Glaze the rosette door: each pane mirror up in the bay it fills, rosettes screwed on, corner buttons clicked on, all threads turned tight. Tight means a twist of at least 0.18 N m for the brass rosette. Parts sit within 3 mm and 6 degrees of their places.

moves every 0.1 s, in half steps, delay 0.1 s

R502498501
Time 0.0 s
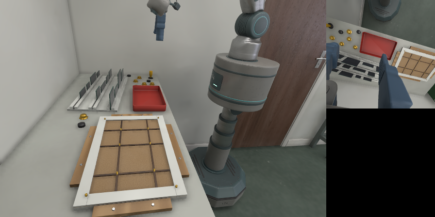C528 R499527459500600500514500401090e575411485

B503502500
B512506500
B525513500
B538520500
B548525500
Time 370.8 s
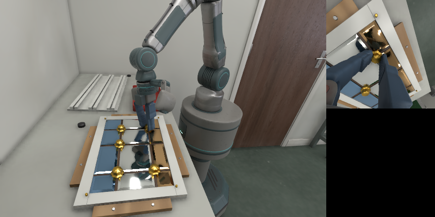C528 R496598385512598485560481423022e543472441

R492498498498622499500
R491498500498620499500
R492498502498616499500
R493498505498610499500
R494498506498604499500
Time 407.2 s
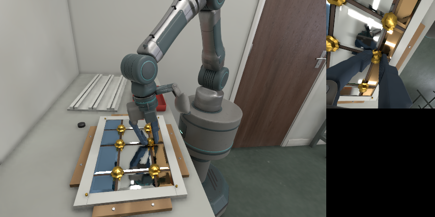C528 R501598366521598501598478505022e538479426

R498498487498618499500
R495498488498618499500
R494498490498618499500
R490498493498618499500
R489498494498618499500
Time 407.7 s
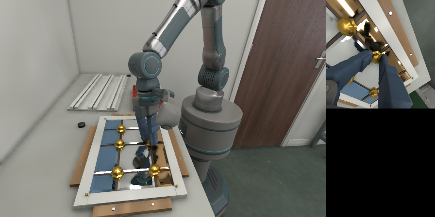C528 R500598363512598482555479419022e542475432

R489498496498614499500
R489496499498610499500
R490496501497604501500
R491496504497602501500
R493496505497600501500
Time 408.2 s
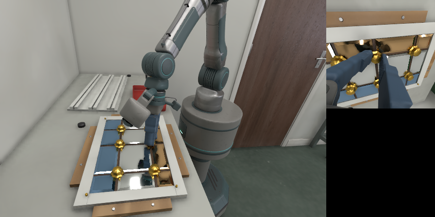C528 R497598363492598480465478409022e547473433

R492494507498598499500
R493494508498598499500
R494492511497604501500
R496492511499606502500
R499492511500594500500
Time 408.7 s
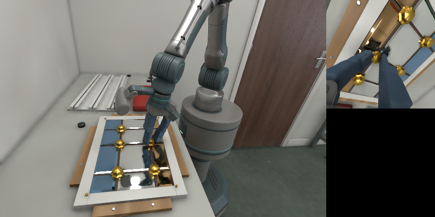C528 R495598365479598493407478469022e549474430

R500490509500572500500
R502490505499542502500
R501490503499516502500
hold
hold
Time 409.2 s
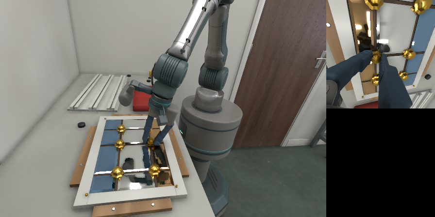C528 R495598366478598503403478511022e549475428

R501496503500500500500
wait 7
R501498503500500500511
hold
hold
hold
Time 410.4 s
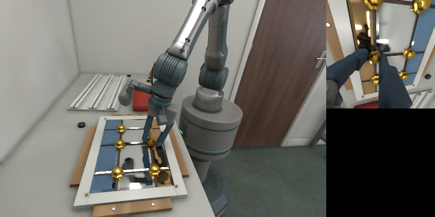C528 R495598367478598503403478512033e548475428

R502496501500496500500
R499494497498476499500
R497494494499450497500
R499494490501420498500
R504496489501398498500
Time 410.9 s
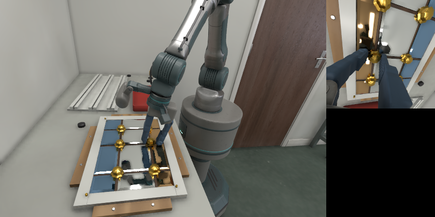C528 R494597365480598498403479490033e548474429

R509496487500390500500
R508496489500392500500
R512498491499392502500
R515498494500392500500
R515498497500392500500
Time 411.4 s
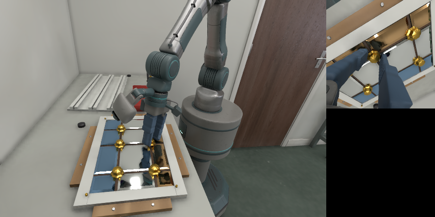C528 R496598362489598483450480416033e547473432

R517496498500388500500
R517498502500384500500
R518496505500380500500
R518498510500380500500
R517498511500378500500
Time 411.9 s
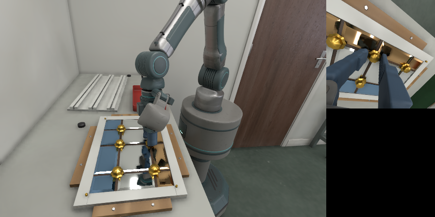C528 R500597362508598483543481412033e544475431

R515498515501378498500
R509498516501378498500
R507498520500378500500
R505498521500378500500
R501496519502378501500
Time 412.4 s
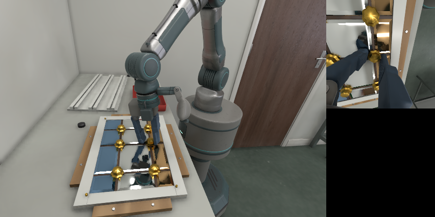C528 R502598366519598498598481494033e540478427

R495498518502378501500
R492498519502378501500
R490498515502378501500
R487496511502378501500
R486498508502378501500
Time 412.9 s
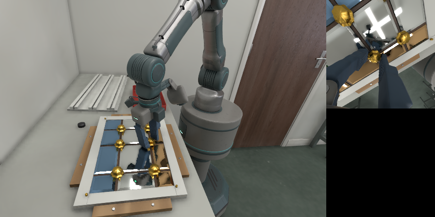C528 R500598369510598516553481582033e540480423

R485498508502380501500
R483498502500380500500
R486496497500386500500
R492498493499406502500
R497500494501434503467
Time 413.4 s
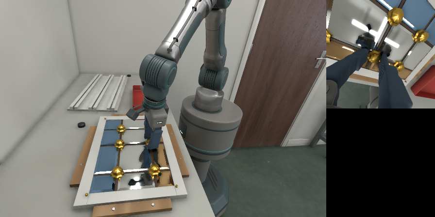C528 R496598369491598517451480585033e545478423

R499500497501466503500
hold
hold
hold
R501496503498500499500
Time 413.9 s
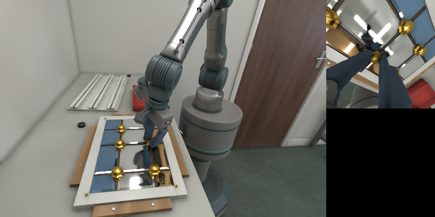C528 R496598369487598516439479577022e545478423

R501496503498506499500
R504496505498528499500
R507496504500556500500
R511498506500588500500
R513498505500610500500
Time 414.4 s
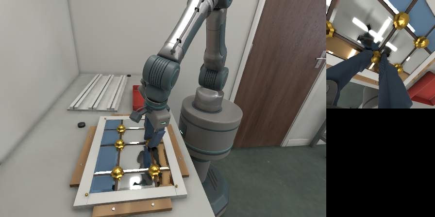C528 R497598369493598519469480593022e544479422

R515498501500620500500
R516498500498622499500
R515498497498622499500
R515498494498622499500
R511498492500622500500
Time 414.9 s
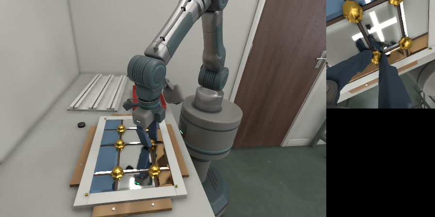C528 R500598368513598515565480573022e539481422

R510498490500622500500
R507498488498622499500
R504498489498622499500
R502498488498622499500
R498498487500622500500
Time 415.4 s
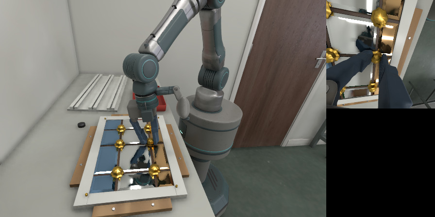C528 R501598366520598498597480489022e538479426

R497498489498622499500
R494498490498620499500
R490498493498620499500
R489498494498620499500
R489498499498618499500
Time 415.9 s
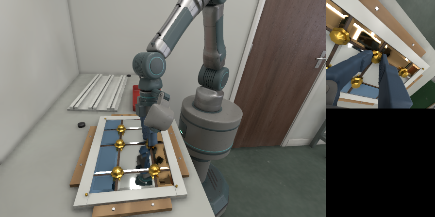C528 R499598363508598482539480410022e542475431

R488498500498612499500
R490498501498608499500
R491498504497606501500
R492498507497606501500
R493498508497606501500
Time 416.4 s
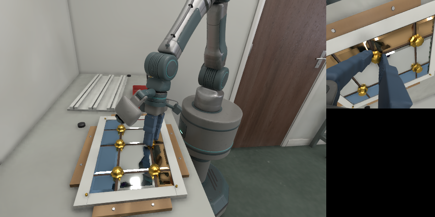C528 R496598363488598484441480422022e547473432

R494498511498608499500
R496498511498610499500
R498498512500604500500
R499498511500588500500
R501498507500564500511
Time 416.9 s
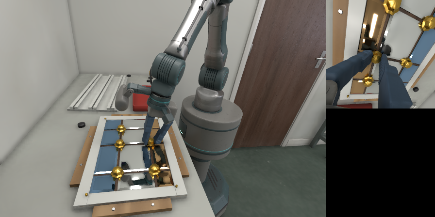C528 R495598366480598499402480496022e548475429

R502496505500534500500
hold
hold
hold
hold
R498496499500476500500
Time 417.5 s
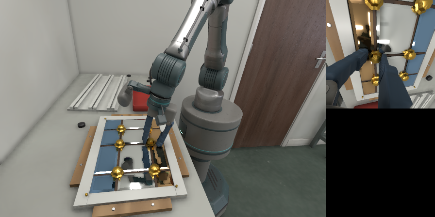C528 R495598366480598502403480511033e548475428

R496496495500450500500
R499494490499418502500
R504496489499398502500
R508496489499390502500
R508498489500392500500
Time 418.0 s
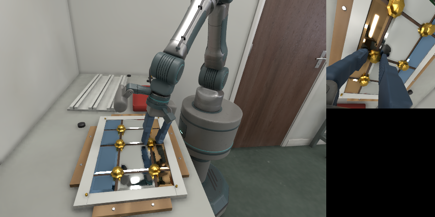C528 R495598364482598491413480455033e548474431

R512498491500392500500
R513498493500392500500
R515496497500392500500
R517496498500388500500
R520498502500384500500
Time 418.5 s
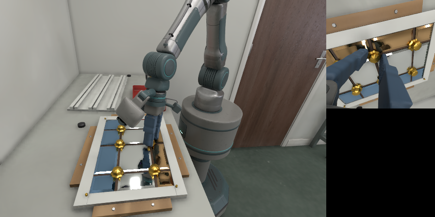C528 R498598362497598481484481403033e545474432

R519498506500380500500
R518498510500380500500
R514496512500378500500
R513498514500378500500
R511498517500378500500
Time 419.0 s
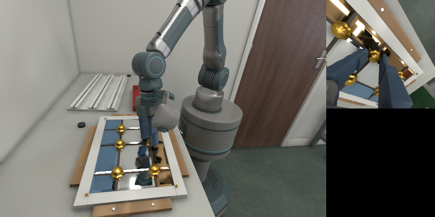C528 R501598363514598487575481437033e541477429

R507498520500378500500
R503498520502378501500
R499498518502378501500
R497498519503378499500
R494498519503378499500
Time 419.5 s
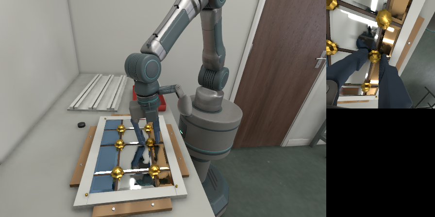C528 R502598367518598507592481535033e539480424

R490498515502378501500
R487496511500378500500
R486496508502378501500
R485496508501380503500
R486498501499380502500
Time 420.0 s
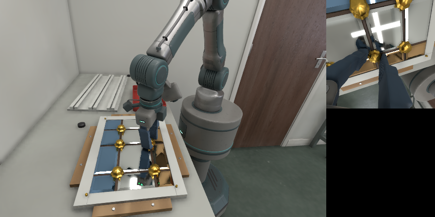C528 R499598370505598519524480595033e541480422

R486498497500386500500
R489500494502406501500
R495500493501434503467
R499498497499466502500
R502498501
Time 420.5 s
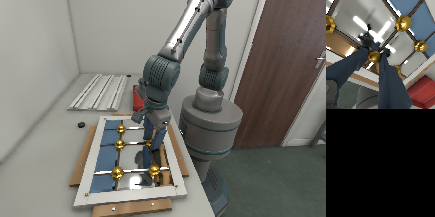C528 R496598369488598516441480578029e545478423

hold
hold
hold
R501498503500508500500
R503498504500528500500
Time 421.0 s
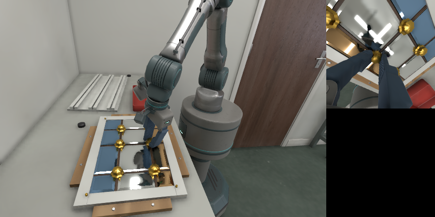C528 R496598369488598516439480577022e545478423

R507498504500556500500
R511498506500588500500
R513498505500610500500
R515498501500620500500
R514498499498622499500
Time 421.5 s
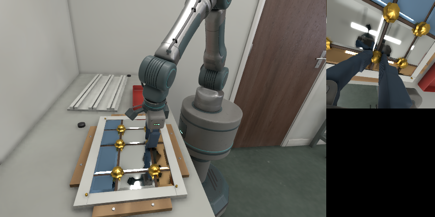C528 R498598369499598520499480598022e542480421

R515498497498622499500
R512498495498622499500
R511498492500622500500
R509498491500622500500
R507498490498622499500
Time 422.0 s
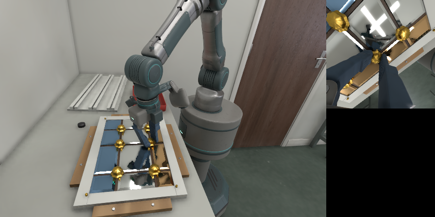C528 R501598368517598510585481549022e538480423

R504498489498622499500
R501498489498622499500
R500498488498622499500
R497498489498622499500
R493498492498622499500
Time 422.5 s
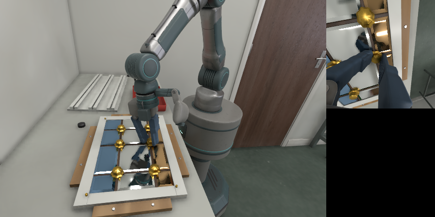C528 R501598364516598490585481450022e540477429

R492498493498622499500
R491498495498620499500
R489498499498616499500
R490498501498612499500
R491498504497610501500
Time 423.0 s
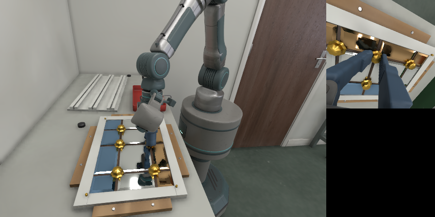C528 R498598363500598481500481402022e545474432

R491498504497608501500
R492498507497606501500
R493498508497606501500
R495498509497606501500
R496498511497608501500
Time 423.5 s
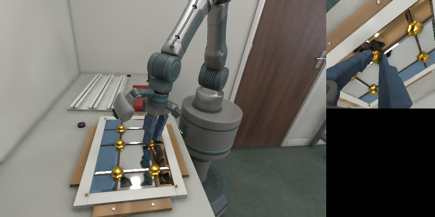C528 R496598364485598487427480434022e548474432

R499498511497604501500
R499498511497588501500
R501498507500564500511
R502498505500534500500
hold
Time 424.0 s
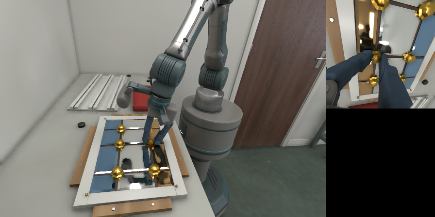C528 R495598366480598502402480509022e548475428

R502496501499502502500
hold
hold
hold
hold
R499496497500474500500
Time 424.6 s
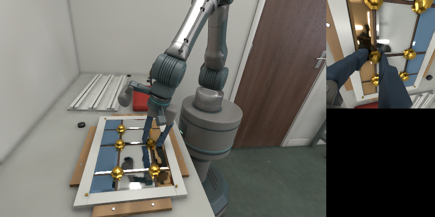C528 R495598366480598502403479512033e548475428

R497494494500448500500
R499494490500418500500
R503496490500400500500
R508498489500392500500
R510496490500392500500
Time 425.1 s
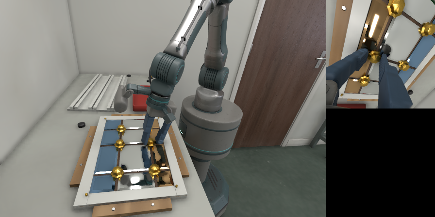C528 R495598364482598491413480455033e548474431

R512496491500392500500
R513496493499392502500
R514498496499390502500
R516498500500390500500
R517498502500388500500
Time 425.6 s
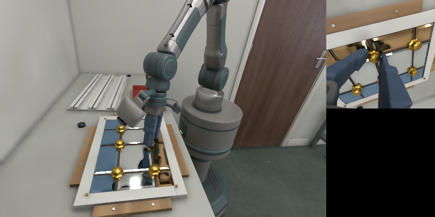C528 R497598362496598481484480403033e545474432

R518498505500382500500
R519498508500378500500
R517498511501376498500
R515496515500376500500
R511498517500376500500
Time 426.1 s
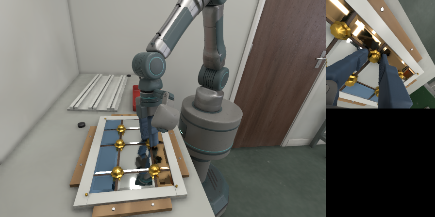C528 R501598363513598485567481429033e542476430

R507498520502376501500
R503498520502376501500
R499498518502376501500
R497498519503378499500
R493498517503378499500
